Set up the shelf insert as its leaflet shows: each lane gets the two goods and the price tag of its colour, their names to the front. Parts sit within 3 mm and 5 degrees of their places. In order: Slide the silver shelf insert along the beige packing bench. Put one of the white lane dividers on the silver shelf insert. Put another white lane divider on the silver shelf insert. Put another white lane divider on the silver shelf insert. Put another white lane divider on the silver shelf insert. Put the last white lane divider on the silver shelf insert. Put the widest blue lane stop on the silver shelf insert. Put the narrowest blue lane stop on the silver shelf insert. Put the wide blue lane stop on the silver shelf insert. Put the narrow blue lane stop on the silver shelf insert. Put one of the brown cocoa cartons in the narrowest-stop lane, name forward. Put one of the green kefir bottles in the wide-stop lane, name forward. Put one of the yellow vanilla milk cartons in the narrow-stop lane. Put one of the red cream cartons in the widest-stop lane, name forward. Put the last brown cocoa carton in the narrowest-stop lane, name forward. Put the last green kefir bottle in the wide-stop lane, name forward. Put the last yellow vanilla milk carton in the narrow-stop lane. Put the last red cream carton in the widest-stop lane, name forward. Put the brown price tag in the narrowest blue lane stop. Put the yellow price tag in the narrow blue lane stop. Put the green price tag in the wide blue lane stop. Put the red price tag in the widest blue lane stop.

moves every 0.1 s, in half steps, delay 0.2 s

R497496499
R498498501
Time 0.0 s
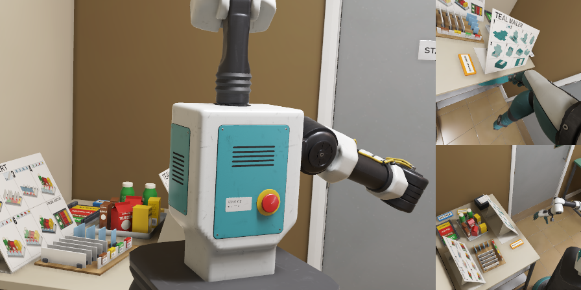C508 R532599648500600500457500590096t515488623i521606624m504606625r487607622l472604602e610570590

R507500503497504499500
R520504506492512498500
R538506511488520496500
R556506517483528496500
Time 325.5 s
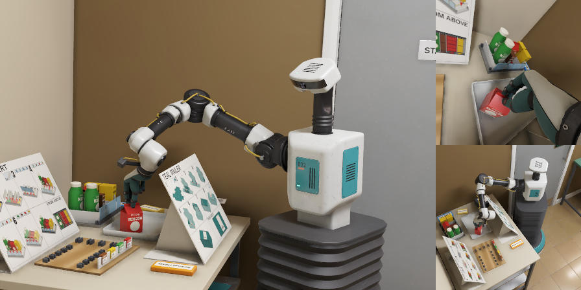C508 R433627745496600506444493583000t515538625i524553626m506554625r490540562l479539556e484544783

hold
Rt502519492i497490496m499490495r500501498l500501498
Rt502521492r500501498
hold
Rt503521492r500501498l500501498
R502496499
R502480499
R499460498501498502500
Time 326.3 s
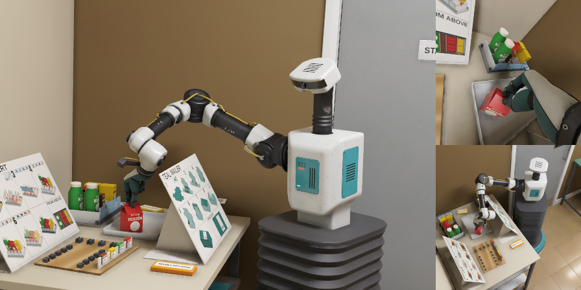C508 R433627745496600506444493583000t515539625i523553626m506554625r490542557l478542552e484544783

R488442493501488502500
R473432487503476501500
R456432483503468501500
R448438481501464502500
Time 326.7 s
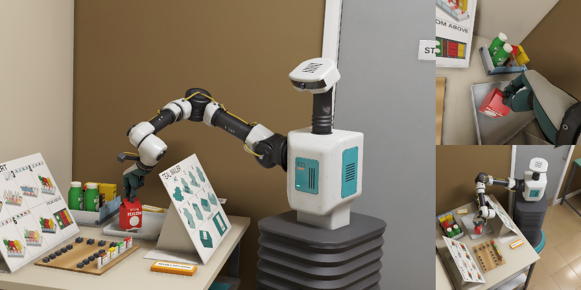C508 R432621745495600506442493581000t515539625i523553626m506554625r490542556l478542551e486542784

R440444481501462502500
R439446482501462502500
R439448482499462503500
R442448483498464501500
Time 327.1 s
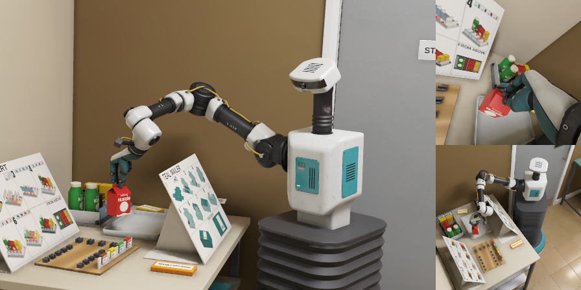C508 R421608741494600506423491564000t515539625i523553626m506554625r490542556l478542551e488537783

R443448484498464501500
R443448484500462500500
R445452485500462500500
R448452486498462501500
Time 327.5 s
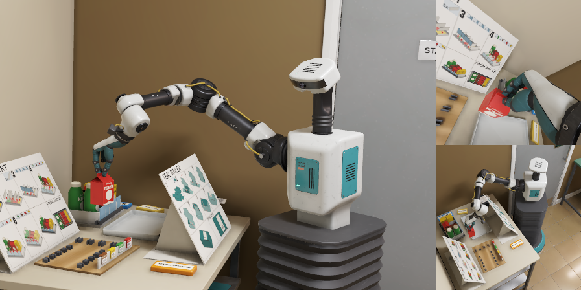C508 R406597737492600504408491538000t515539625i523553626m506554625r490542556l478542551e489533780

R452454488498462501500
R453454490498464501500
R456456490498464501500
R460458490498466501500
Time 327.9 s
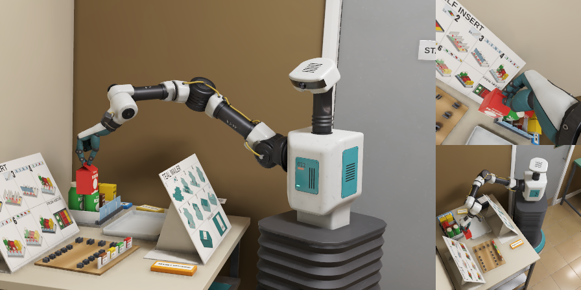C508 R396589734492600502401492514000t515539625i523553626m506554625r490542556l478542551e488533778

R467464493500470500500
R474468493501474502500
R488480496499484503500
R499488498
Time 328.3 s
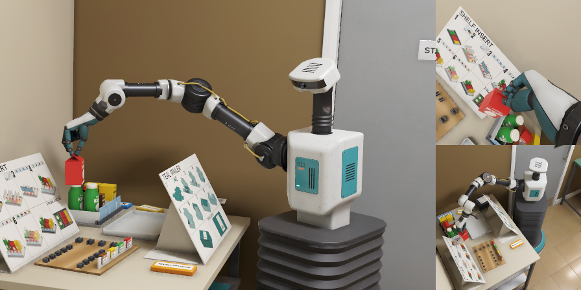C508 R387582732493600500401493490000t515539625i523553626m506554625r490542556l478542551e485534773

hold
hold
hold
hold
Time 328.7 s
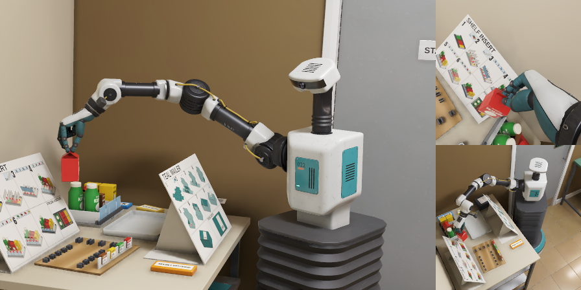C508 R384580731492600499402492483000t515539625i523553626m506554625r490542556l478542551e484535771

R507496503
R508496502
R508496502t502520492i498489496
hold
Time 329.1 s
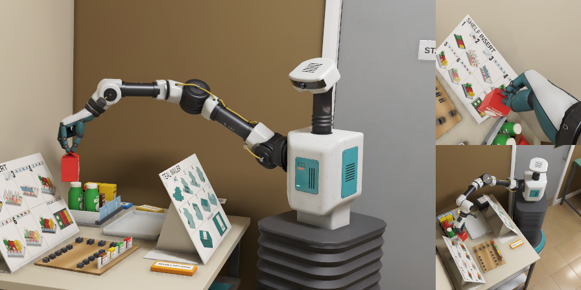C508 R384580731492600499402492483000t515539625i523553626m506554625r490542556l478542551e484535772

hold
hold
B500500497
B501501485
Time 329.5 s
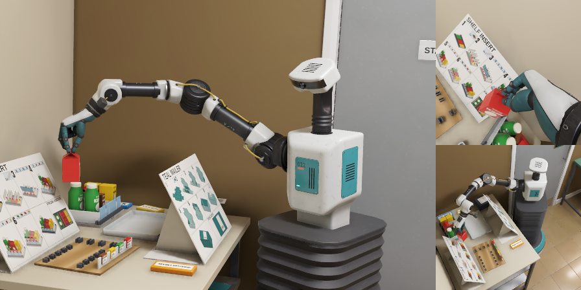C508 R385580731492600499402492484000t515539625i524552626m506554625r490542556l478542551e484535772

B502502469
B504503453
B504503441
B505503435
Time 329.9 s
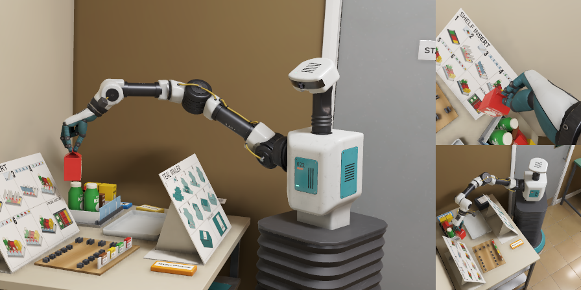C508 R385580740492600499401492488000t515539625i524552626m506554625r490542556l478542551e487535776

B505503434
B504503438
B503503448
B503502461
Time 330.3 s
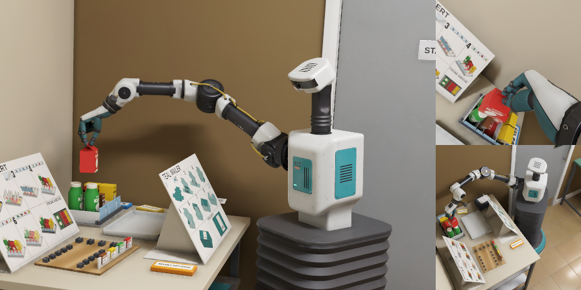C508 R392580776492600501401492507000t515539625i524552626m506554625r490542556l478542551e498535793

B502501477
hold
hold
hold
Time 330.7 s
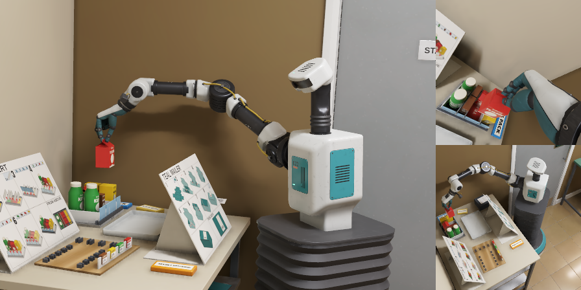C508 R400580798492600502402491519000t515539625i524552626m506554625r490542556l478542551e507535802

hold
hold
R508520495501502502500
R508548490
